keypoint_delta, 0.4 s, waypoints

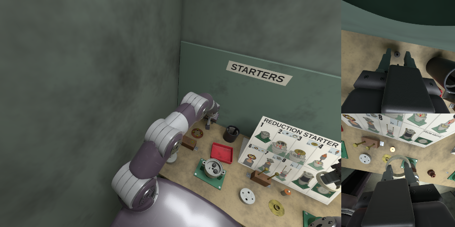R 591 549 149, 1 100 1, 100 -1 -8, 33. L 259 742 581, 18 93 32, 87 0 -49, 38. Base. Camera 794, 0 75 66, 100 0 0

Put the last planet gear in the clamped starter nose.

R500500501461499503540499496 L499515505504501489510501499 B500500500
